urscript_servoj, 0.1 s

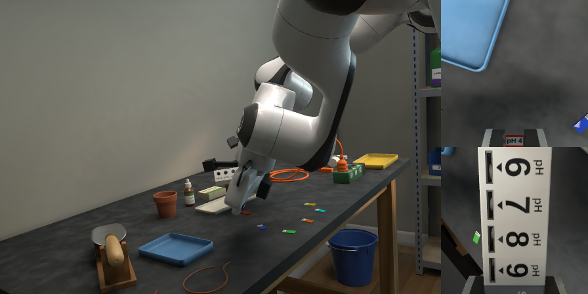R joints -9 16 12 112 32 61 -45, 646 -254 127, -9 52 -85, 48 -73 -49, 40. L joints 33 22 5 112 -35 34 -103, 600 -26 90, 39 6 -92, 23 -97 3, 14. Camera 151 728 361, 53 -83 -15, -85 -52 -9
servoj([-0.1610, 0.2871, 0.2157, 1.9500, 0.5662, 1.0592, -0.7935]) # right
rq_move(128) # right
servoj([0.5689, 0.3866, 0.0901, 1.9477, -0.6025, 0.6020, -1.7927]) # left
rq_move(209) # left

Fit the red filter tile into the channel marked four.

servoj([-0.1916, 0.3609, 0.2137, 1.8296, 0.5210, 1.2272, -0.8878]) # right
rq_move(160) # right
servoj([0.6330, 0.3922, 0.0509, 1.8870, -0.7511, 0.5692, -1.7222]) # left
rq_move(221) # left
